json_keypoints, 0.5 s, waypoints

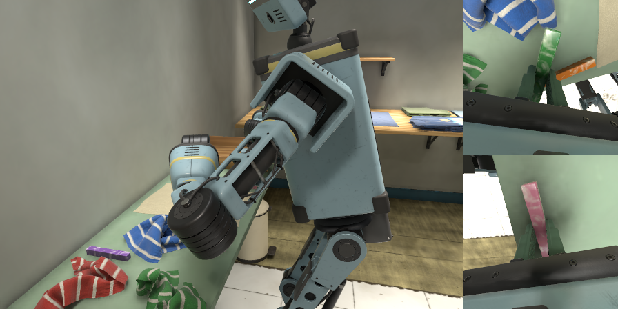R 237 -227 19, 0 1 -100, 99 15 1, 18. L 286 236 84, -1 0 -100, -53 -85 0, 18. Base. Camera -40 988 548, 28 -90 -32, -96 -28 -3
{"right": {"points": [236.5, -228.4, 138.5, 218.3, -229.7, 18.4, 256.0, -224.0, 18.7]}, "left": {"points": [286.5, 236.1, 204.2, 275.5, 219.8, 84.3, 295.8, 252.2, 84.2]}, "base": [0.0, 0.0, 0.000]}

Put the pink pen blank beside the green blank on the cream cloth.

{"right": {"points": [236.6, -228.6, 138.7, 227.2, -228.5, 18.7, 247.0, -225.5, 18.8]}, "left": {"points": [312.5, 117.7, 199.7, 302.8, 113.6, 79.7, 320.9, 122.0, 79.6]}, "base": [-0.1, -0.1, 0.000]}
